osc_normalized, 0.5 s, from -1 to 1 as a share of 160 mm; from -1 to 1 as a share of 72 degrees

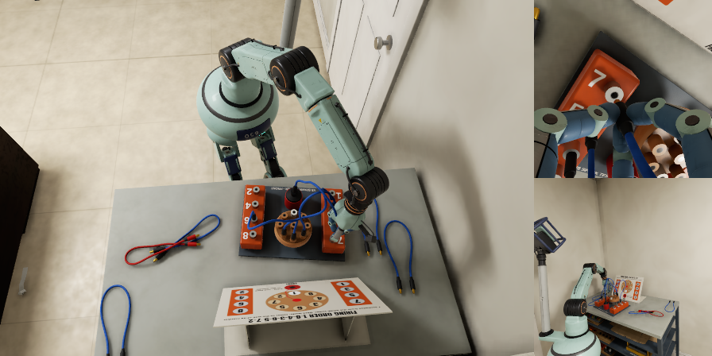R 618 12 130, 2 -20 -98, -40 -90 17, 7, tips 0 -12 143, 10 6 143, -9 5 143. Base. Camera 906 -359 1213, -44 21 -87, 44 90 0

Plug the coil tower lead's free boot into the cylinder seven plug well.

[-0.010, -0.001, -0.091, -0.017, 0.021, -0.001, 0.50, 0.000, 0.000, 0.000, 0.000, 0.000, 0.000, 0.000, 0.000, 0.000, 0.000, 0.000, 0.000]
